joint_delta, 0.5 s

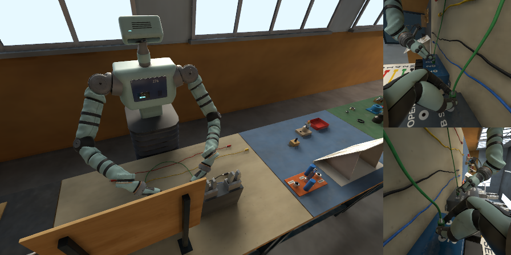R joints 38 33 -46 78 85 -38 -78, 553 -93 56, 65 10 -75, -11 99 4, 3, tips 15 28 104, 13 50 105, 6 38 53. L joints 31 28 -35 80 72 -45 -68, 552 108 50, 64 -2 -77, -1 100 -3, 2, tips 14 -30 105, 14 -50 105, 6 -38 52. Torso joints 343. Base. Camera 957 -119 863, -71 30 -64, 37 93 3

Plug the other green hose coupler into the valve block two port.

R497499501505474512515497t499507498i501493498m500500500 L506500499491514499487498t502484494i501515495m500500500
